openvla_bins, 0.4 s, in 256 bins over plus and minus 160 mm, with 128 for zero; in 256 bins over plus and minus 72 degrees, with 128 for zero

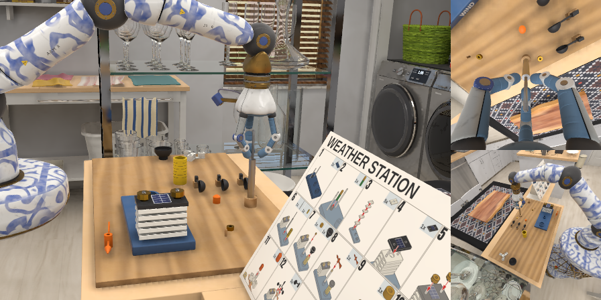R 65 4 1157, -3 96 26, 72 -16 67, 20, tips 0 -19 145, 15 9 144, -15 9 144. Base. Camera 1336, 3 -96 -27

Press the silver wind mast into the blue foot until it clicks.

128 144 133 128 128 128 52 128 121 130 136 132 132 120 132 132 128 128 128
